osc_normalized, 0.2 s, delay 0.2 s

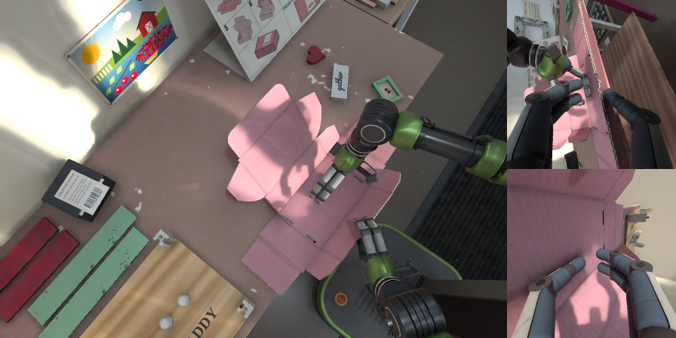R 448 3 31, 6 83 -55, 2 55 84, 15, tips 0 -17 145, 12 15 146, -12 16 147. L 324 23 60, 65 -63 -44, -32 30 -90, 30, tips 0 26 146, 12 -21 147, -12 -21 147. Base. Camera 440 243 826, 22 -23 -95, -79 -61 -3

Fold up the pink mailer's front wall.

[0.000, 0.000, 0.000, 0.000, 0.000, 0.000, 0.64, 0.000, 0.008, 0.004, 0.000, 0.000, 0.000, 0.000, 0.000, 0.000, 0.145, -0.003, -0.056, -0.041, -0.037, -0.007, 0.65, 0.000, -0.009, 0.002, 0.000, 0.000, 0.000, 0.000, 0.000, 0.000, 0.000, 0.000, 0.000]
